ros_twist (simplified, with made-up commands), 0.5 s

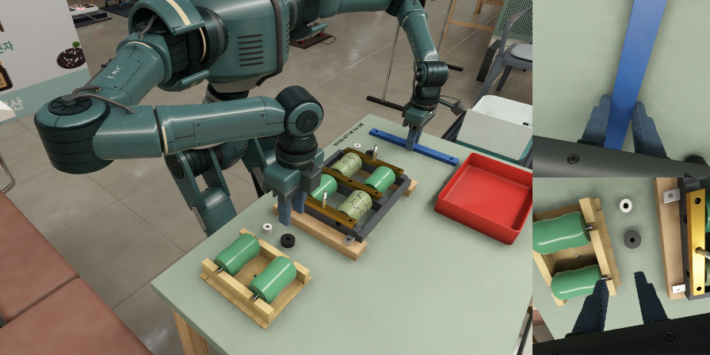R 385 -235 128, 0 -1 -100, -1 100 -1, 32. L 404 311 15, 0 0 -100, 1 -100 0, 25. Base. Camera 672 -632 600, -52 59 -62, 75 66 -1

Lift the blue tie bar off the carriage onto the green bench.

right_twist: {linear: {x: 0.000, y: 0.000, z: 0.002}, angular: {x: 0.00, y: 0.00, z: 0.00}}
right_gripper: {position: 0.032}
left_twist: {linear: {x: -0.001, y: 0.001, z: -0.003}, angular: {x: 0.00, y: -0.01, z: 0.00}}
left_gripper: {position: 0.036}
cmd_vel: {linear: {x: 0.000, y: 0.000}, angular: {z: 0.000}}
